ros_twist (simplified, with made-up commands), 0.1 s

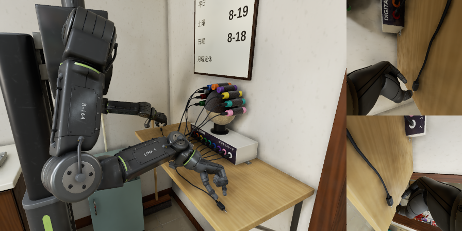R 383 -328 44, 0 -68 -73, 100 1 0, 10, tips 13 24 104, 13 56 105, 5 37 62, -8 33 55, -18 33 50. L 478 341 35, 20 65 -73, -95 30 0, 10, tips 12 -23 104, 12 -55 105, 6 -36 62, -8 -34 55, -18 -33 50. Base. Camera 43 -704 444, 43 86 -29, 89 -45 -2

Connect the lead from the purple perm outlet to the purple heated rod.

right_twist: {linear: {x: 0.000, y: 0.000, z: 0.000}, angular: {x: 0.00, y: 0.00, z: 0.00}}
right_gripper: {position: 0.010}
right_thumb: {thumb_x: 0.000, thumb_y: 0.000, thumb_z: 0.000}
right_index: {index_x: 0.000, index_y: 0.000, index_z: 0.000}
right_middle: {middle_x: 0.000, middle_y: 0.000, middle_z: 0.000}
right_ring: {ring_x: 0.000, ring_y: 0.000, ring_z: 0.000}
right_little: {little_x: 0.000, little_y: 0.000, little_z: 0.000}
left_twist: {linear: {x: 0.000, y: -0.004, z: -0.051}, angular: {x: 0.00, y: 0.00, z: 0.00}}
left_gripper: {position: 0.010}
left_thumb: {thumb_x: 0.000, thumb_y: 0.000, thumb_z: 0.000}
left_index: {index_x: 0.000, index_y: 0.000, index_z: 0.000}
left_middle: {middle_x: 0.000, middle_y: 0.000, middle_z: 0.000}
left_ring: {ring_x: 0.000, ring_y: 0.000, ring_z: 0.000}
left_little: {little_x: 0.000, little_y: 0.000, little_z: 0.000}
cmd_vel: {linear: {x: 0.000, y: 0.000}, angular: {z: 0.00}}
